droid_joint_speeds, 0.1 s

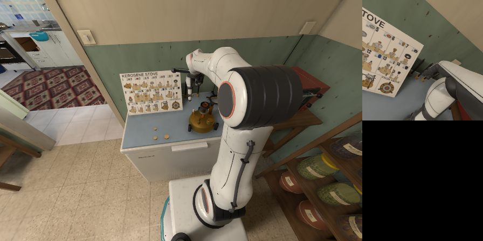R joints 0 10 101 -26 40 14, 692 -18 201, -1 0 -100, 97 -26 -1, 136, tips 21 -15 175, 34 148 177, 8 149 178, -14 57 94, -30 55 85. Torso joints 495. Base. Head -8 50. Camera 18 146 708, 64 -9 -77, -14 -99 0

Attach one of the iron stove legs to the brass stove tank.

[0.00, 0.01, -0.13, 0.01, 0.13, -0.10, 0.14, 0.000, 0.038, -0.003, 0.000, -0.047, 0.002, 0.000, -0.033, 0.000, 0.000, 0.000, 0.000, 0.000, 0.000, 0.000, 0.000, 0.000, 0.000, 0.00, 0.00, 0.00]
